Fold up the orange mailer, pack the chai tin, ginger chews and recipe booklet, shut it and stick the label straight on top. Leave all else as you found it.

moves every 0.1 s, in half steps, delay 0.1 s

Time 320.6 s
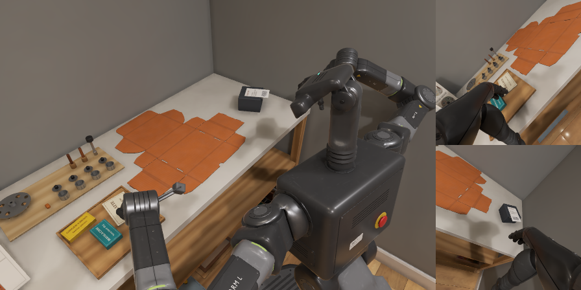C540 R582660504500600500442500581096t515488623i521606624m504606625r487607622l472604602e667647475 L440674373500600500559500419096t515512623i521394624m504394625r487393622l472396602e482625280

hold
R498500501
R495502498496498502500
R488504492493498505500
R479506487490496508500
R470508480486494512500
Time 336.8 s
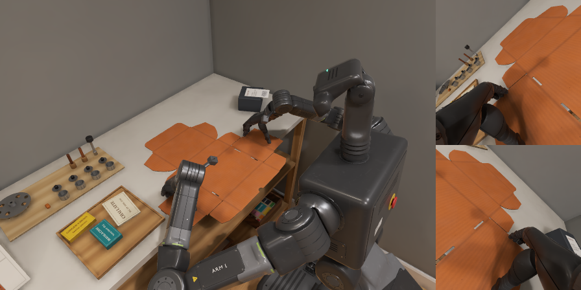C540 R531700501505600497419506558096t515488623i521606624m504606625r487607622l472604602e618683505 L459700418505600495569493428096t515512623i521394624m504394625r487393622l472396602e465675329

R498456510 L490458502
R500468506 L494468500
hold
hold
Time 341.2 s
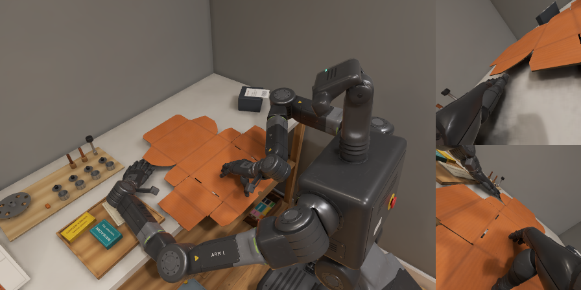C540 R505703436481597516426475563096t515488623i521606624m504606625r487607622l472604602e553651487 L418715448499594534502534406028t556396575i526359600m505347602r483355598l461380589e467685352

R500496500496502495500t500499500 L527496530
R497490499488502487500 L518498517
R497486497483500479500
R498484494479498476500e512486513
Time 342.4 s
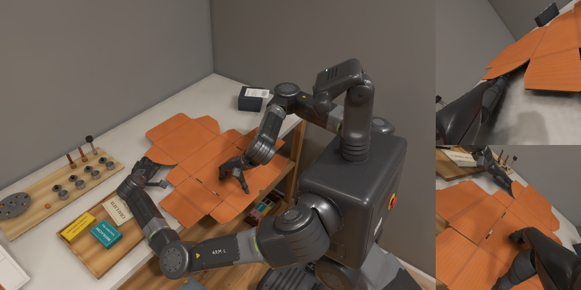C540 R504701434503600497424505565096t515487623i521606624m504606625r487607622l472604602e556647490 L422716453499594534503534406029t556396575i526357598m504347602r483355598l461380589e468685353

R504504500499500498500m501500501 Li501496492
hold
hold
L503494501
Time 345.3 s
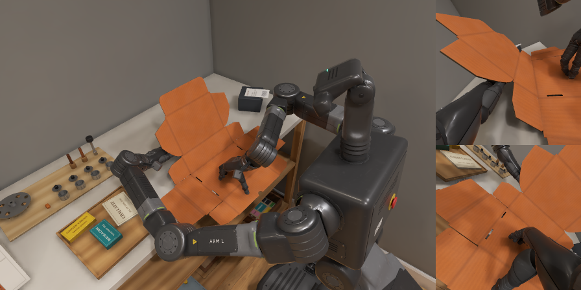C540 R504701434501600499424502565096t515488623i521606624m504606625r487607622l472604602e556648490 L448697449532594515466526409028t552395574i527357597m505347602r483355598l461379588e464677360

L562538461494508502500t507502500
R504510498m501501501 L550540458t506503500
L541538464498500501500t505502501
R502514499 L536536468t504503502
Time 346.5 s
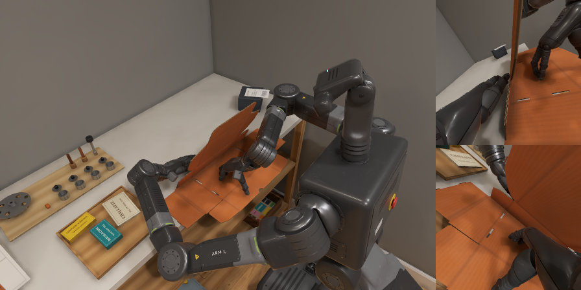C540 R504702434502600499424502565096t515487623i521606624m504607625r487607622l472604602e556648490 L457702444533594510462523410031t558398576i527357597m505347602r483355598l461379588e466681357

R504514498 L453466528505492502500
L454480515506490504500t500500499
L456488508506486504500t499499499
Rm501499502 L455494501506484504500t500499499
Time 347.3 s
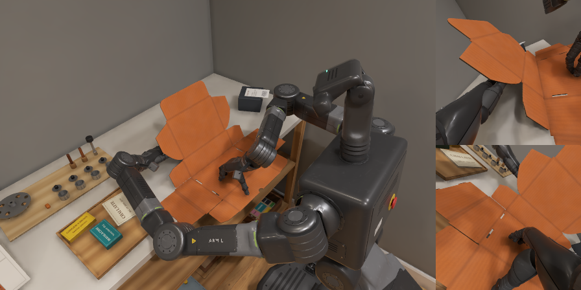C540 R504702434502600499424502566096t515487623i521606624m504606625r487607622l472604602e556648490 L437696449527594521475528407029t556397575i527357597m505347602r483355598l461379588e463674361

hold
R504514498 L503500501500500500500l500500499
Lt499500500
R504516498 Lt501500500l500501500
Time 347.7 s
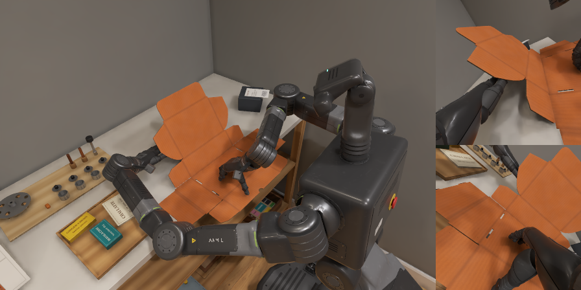C540 R504702434501600499425502566096t515487623i521606624m504606625r487607622l472604602e556648490 L435696449526594522477529407029t555396574i527357597m505347602r483355598l461380589e464674361

Lt501500500l499497496
L500498500
R504514498 L500500500
hold
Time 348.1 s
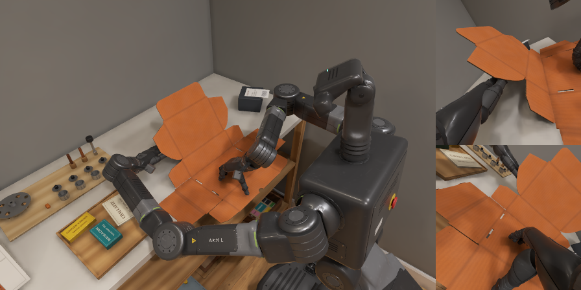C540 R504702434501600499425502566096t515487623i521606624m504606625r487607622l472604602e556648490 L435696449526594523477529407029t556396574i527357597m505347602r483355598l461380589e464674361

hold
hold
R506506500m502500501 L474502469501496502500
R506496500 L447508435502492504500
R504488498493498494500m501499501 L448514411503488503500
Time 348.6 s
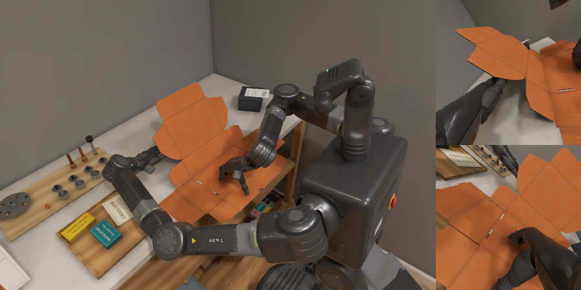C540 R504701434502600498424503565096t515487623i521606624m505607626r487607622l472604602e556648490 L431697445525594523478529407029t556396574i527357597m505347602r483355598l461380589e463674357

R504482498 L467518403504490505500
R506476500497498497500m499500499 L479520396502490506500
R506476500 L485518405502490506500
R504484500m499500499 L491512441
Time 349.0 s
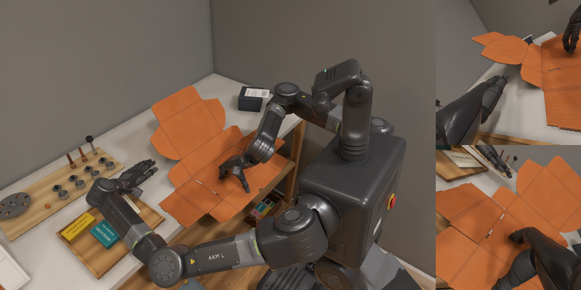C540 R505698433505600496424507564096t515487623i521606624m505606626r487607622l472604602e557646491 L423701425520594527485530406029t556396574i527357597m505347602r483355598l461380589e464679338

L499504481
hold
L503498501
hold
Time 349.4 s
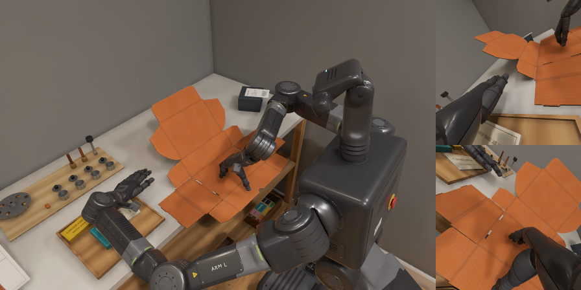C540 R505697434505600495424507564096t515487623i521606624m505606625r487607622l472604602e557646491 L422703420519594528486531406029t556396574i527357597m505347602r483355598l461380589e465679336

hold
hold
L504498498
hold
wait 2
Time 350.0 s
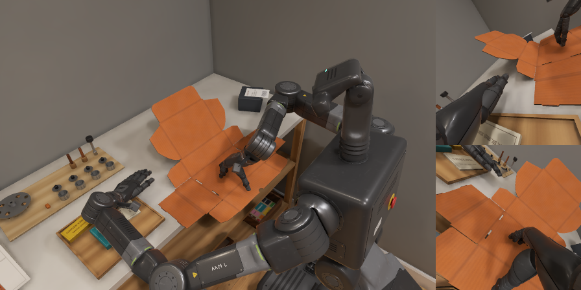C540 R505697433505600495424507564096t515487623i521606624m505606625r487607622l472604602e557646491 L423703419519594528486531406029t556396574i527357597m505347602r483355598l461380589e465679336

R503496501 L502494499
R503486501e503502497 L502484499e502488506
R503472501e507502495 L502470499e506478510
R504460498e511494491 L504458500501500502500e511468515
R504454498e513486490 L506452500e512464519
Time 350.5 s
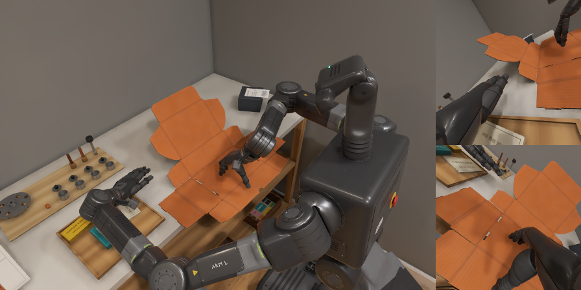C540 R505692433505600495424507564096t515487623i521606624m505606625r487607622l472604602e558645490 L422697419519594528486531406029t556396574i527357597m505347602r483355598l461380589e466675337

R504446500e513478488 L503442501e511456521
R503448501e513476488 L503448501e510454520
R501452502e511474489 L503452501e509452516
R502458499e511472489 L503458501e510454513
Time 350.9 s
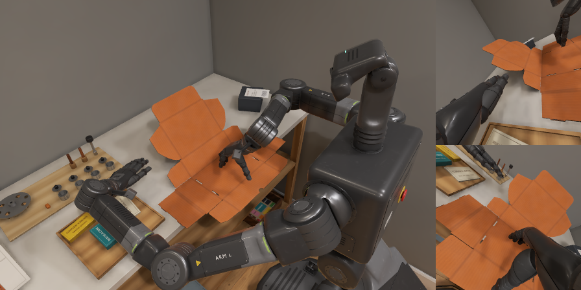C540 R505681433505600495424507564096t515487623i521606624m505606625r487607622l472604602e561640488 L422686419518594528486531406029t556396574i527357597m505347602r483355598l461380589e468666341

R503460501501500502500e511474491 L502458499e510456513
R503460501e510474492 L504460500e510456513
R503456501e509470490 L503456501e507452512
R503460501e509470490 L503458501e507454512
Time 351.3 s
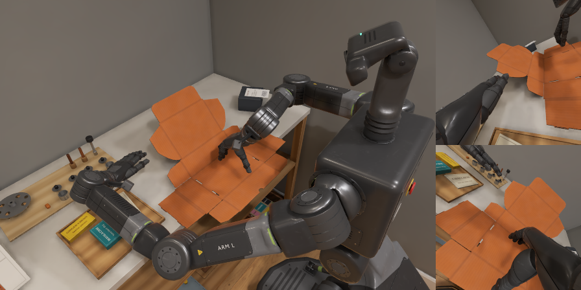C540 R505672434505600496424506564096t515487623i521606624m505606625r487607622l472604602e563634486 L422678419518594528486531406029t556396574i527357597m505347602r483355598l461380589e470656343

R503460501e507472491 L503458501e507454512
R502456499e507472491 L502456499e506454510
R502458499e507472491 L504458498e506454510
R504458500e507474491 L504456500e506452510
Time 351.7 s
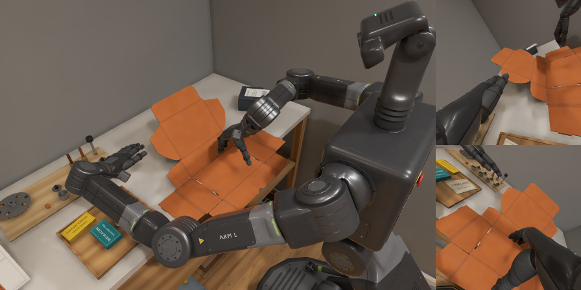C540 R505665434505600496424506564096t515487623i521606624m505606625r487607622l472604602e565630485 L422670419518594528486531406029t556396574i527357597m505347602r483355598l461380589e471649345

R504456500e507472491 L504458500e505450511
R503454501e504472490 L503454501e505450513
R502456499499500498500e502474490 L503456501e505452513
R503456501e502478488 L503454501e505452511
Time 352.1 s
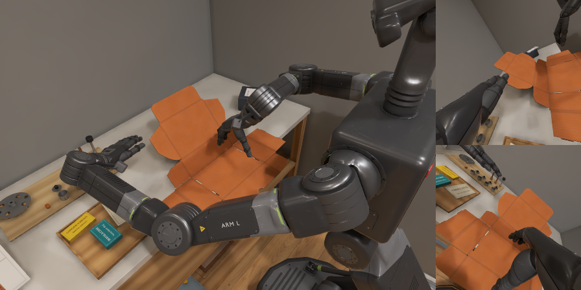C540 R505655433505600495424507564096t515487623i521606624m505606625r487607622l472604602e566622483 L422661420518594528486531406029t556396574i527357597m505347602r483355598l461380589e473637347

R503458501e504482490 L502458499e505454511
R503464501e504486490 L504466500497500499500e505456513
R502476499e504498488 L504476500e505468511
R504488498e502512488 L504486500e504486509
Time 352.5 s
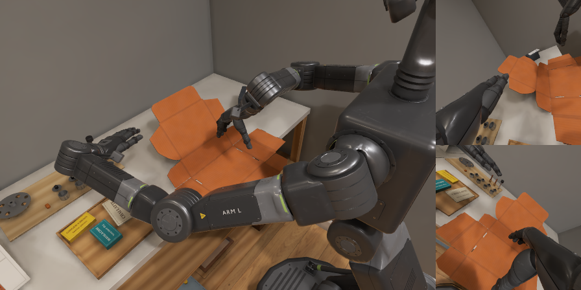C540 R505648434506600495424507564096t515487623i521606624m505606625r487607622l472604602e567620480 L422654419519594527486530406029t556396574i527357597m505347602r483355598l461380589e474628349

Re499512492
hold
R503496501
hold
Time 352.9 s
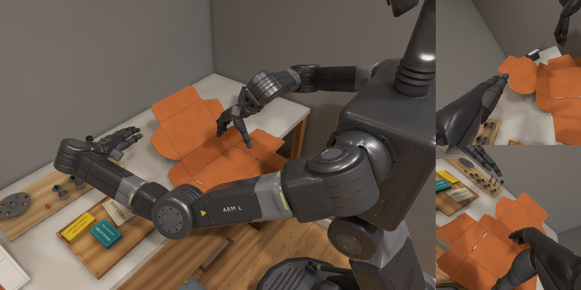C540 R505647433506600495424507564096t515487623i521606624m505606625r487607622l472604602e567621479 L422654419519594527486530406029t556396574i527357597m505347602r483355598l461380589e474628350

L504496500
R504504509501490502500e513488516 L527508493503500501500
R501514519502476504500e530478535 L564526482505502502500
R503520527502466504500e540482540 L591538475506502504500
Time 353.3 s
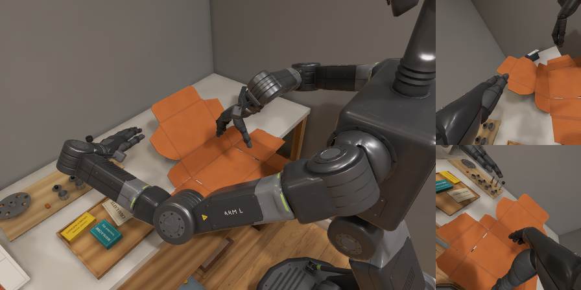C540 R504649436505600497419506558096t515487623i521606624m504606625r487607622l472604602e570619483 L428656418518594529485531406029t556396574i527357597m505347602r483355598l461380589e477636344

R503520529503462503500e545500536 L600540474506502504500
R503520529503462503500 L600540474505504502500
R501522530502462504500e549520525 L598540475505504502500
R500524532502462504500 L598542475507502501500
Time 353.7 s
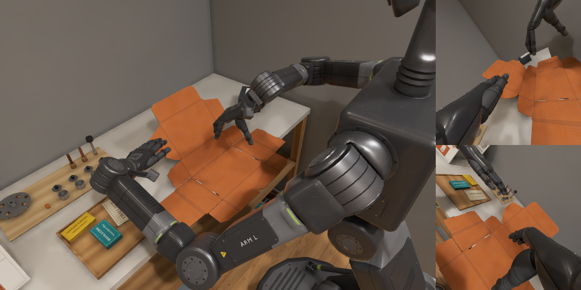C540 R505653441504600500407504537096t515487623i521606624m504606625r487607622l472604602e577619488 L446664413516594532483534408029t556396574i527357597m505347602r483355598l461380589e486648332

R500524532502462504500 L598542475507502501500
R501522530502462504500 L598542475505504502500
R501522530502462506500 L600542474506504504500
R501522530504464505500 L598542475506504504500
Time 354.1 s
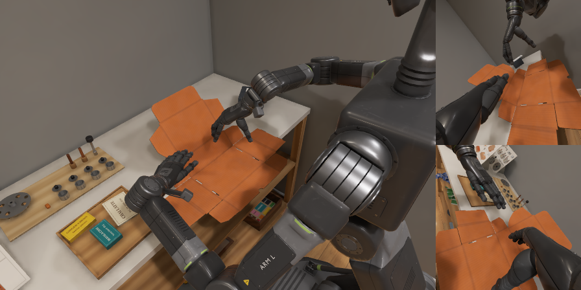C540 R504659448501600502400501507096t515487623i521606624m504606625r487607622l472604602e590622494 L468674408514592536480538410029t556396574i527357597m505347602r483355598l461380588e504660316

R501524530503462503500 L599544477505504502500
R501522530502462504500 L599542477505504502500
R502522532502462504500 L598542475505504502500
R500524532504462505500 L599544477505502502500
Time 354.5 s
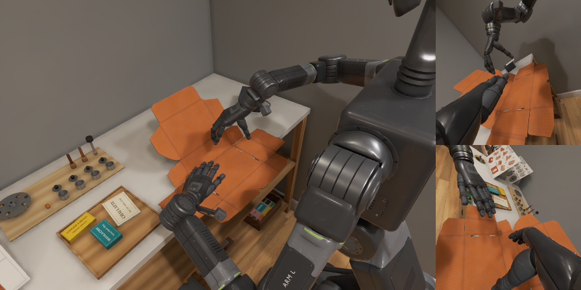C540 R504665454499600504402500479096t515487623i521606624m504606625r487607622l472604602e596622497 L489684403513591540477542412029t556396574i527357597m505347602r483355598l461380589e521665305

R500522530504462505500 L596544480505502502500e591510464
R501522530503462503500 L594548487503502503500e589508474
R500522532502462504500 L593554494503502501500
R498526533502462504500 L592558503
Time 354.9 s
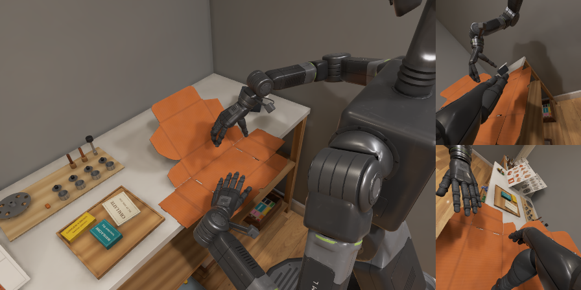C540 R503670461495600505412498453096t515487623i521606624m504606625r487607622l472604602e599622498 L508694400512590542475544414029t556396574i527357597m505347602r483355598l461380589e539666298

R498528531503462503500 L587560512
R496536532503464503500 L584564515
R494548533503464503500 L581566514
R491566530503472503500 L570566512e555504514
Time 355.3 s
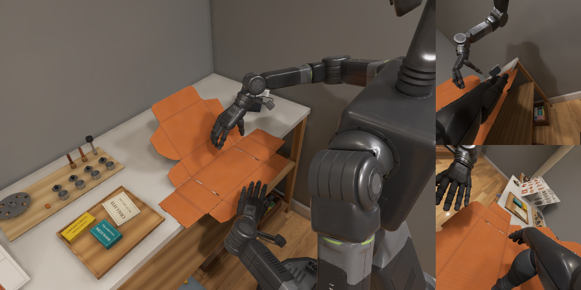C540 R502678467492600505428497431096t515487623i521606624m504606625r487607622l472604602e598625496 L526708402512590542475544414029t556396574i527357597m505347602r483355598l461380589e553667299

R488578522503484501500 L550564512
R487580516 L531566513
R487568512 L520566511
R490554508e487520484 L511562515
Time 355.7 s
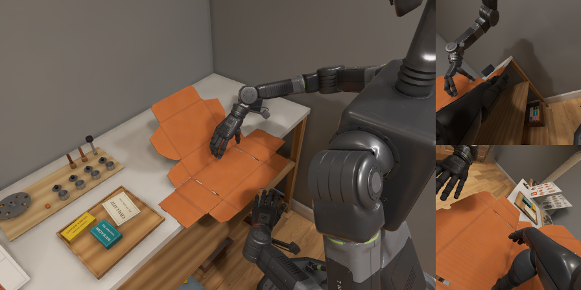C540 R500693471491599505433497426096t515487623i521606624m504606625r487607622l472604602e594632491 L534722405512590542475544414029t556396574i527357597m505347602r483355598l461380589e559669303

R495540504501500502500e491514489 L503554518
R498532501e494512492 L497538525
R501530502 L491518532
R501522502 L490506528e480510519
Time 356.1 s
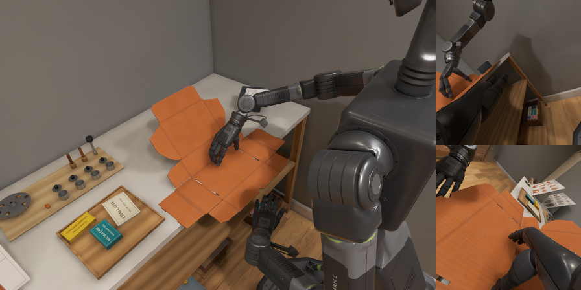C540 R499701472490599505433497426096t515487623i521606624m504606625r487607622l472604602e592635489 L534731410512590542475544414029t556396574i527357597m505347602r483355598l461380589e558672309

R499510498
hold
hold
Rt500502501 L500498500
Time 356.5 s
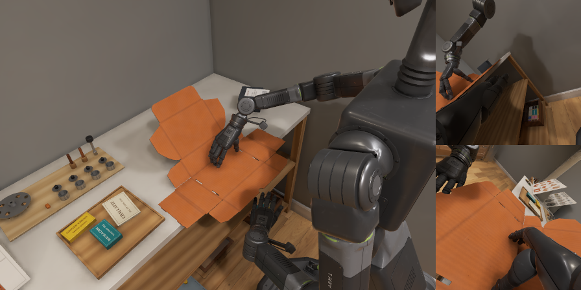C540 R499702472490599505433497426096t515486622i521606624m504606625r487607622l472604602e592635489 L533731412512590542475544414029t556396574i527357597m505347602r483355598l461380589e556672310

hold
Rt500503501
L497500503
hold
Rt500503501
